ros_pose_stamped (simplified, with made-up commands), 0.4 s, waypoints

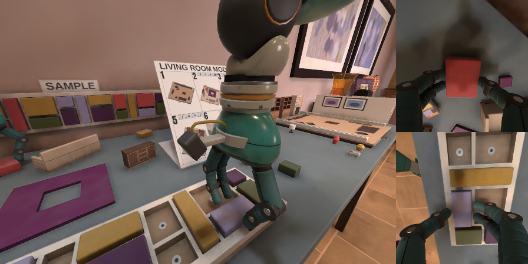R 352 -94 50, 0 -1 -100, 92 40 0, 37, tips 0 -28 146, 12 27 147, -12 27 147. L 588 455 28, 1 0 -100, 81 -58 1, 52, tips 0 35 145, 12 -34 146, -12 -34 146. Base. Camera 197 -14 225, 93 -14 -33, -15 -99 0
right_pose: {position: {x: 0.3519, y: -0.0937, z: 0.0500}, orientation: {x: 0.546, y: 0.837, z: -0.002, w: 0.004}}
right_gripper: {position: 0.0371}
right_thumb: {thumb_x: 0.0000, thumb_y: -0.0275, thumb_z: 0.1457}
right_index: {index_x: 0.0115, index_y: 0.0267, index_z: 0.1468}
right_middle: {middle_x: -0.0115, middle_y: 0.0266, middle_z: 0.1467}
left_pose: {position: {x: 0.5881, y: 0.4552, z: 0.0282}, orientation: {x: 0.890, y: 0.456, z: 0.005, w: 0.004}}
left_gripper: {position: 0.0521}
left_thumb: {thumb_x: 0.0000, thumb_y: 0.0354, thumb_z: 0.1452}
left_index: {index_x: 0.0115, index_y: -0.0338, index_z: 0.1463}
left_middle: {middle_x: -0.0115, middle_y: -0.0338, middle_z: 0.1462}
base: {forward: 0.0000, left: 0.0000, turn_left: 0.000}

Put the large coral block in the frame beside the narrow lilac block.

right_pose: {position: {x: 0.3524, y: -0.0946, z: 0.0597}, orientation: {x: 0.550, y: 0.835, z: -0.001, w: 0.004}}
right_gripper: {position: 0.0408}
right_thumb: {thumb_x: 0.0000, thumb_y: -0.0293, thumb_z: 0.1457}
right_index: {index_x: 0.0115, index_y: 0.0288, index_z: 0.1468}
right_middle: {middle_x: -0.0115, middle_y: 0.0284, middle_z: 0.1467}
left_pose: {position: {x: 0.5881, y: 0.4552, z: 0.0285}, orientation: {x: 0.890, y: 0.456, z: 0.005, w: 0.004}}
left_gripper: {position: 0.0374}
left_thumb: {thumb_x: 0.0000, thumb_y: 0.0185, thumb_z: 0.1422}
left_index: {index_x: 0.0115, index_y: -0.0210, index_z: 0.1444}
left_middle: {middle_x: -0.0115, middle_y: -0.0210, middle_z: 0.1443}
base: {forward: -0.0001, left: 0.0000, turn_left: 0.000}
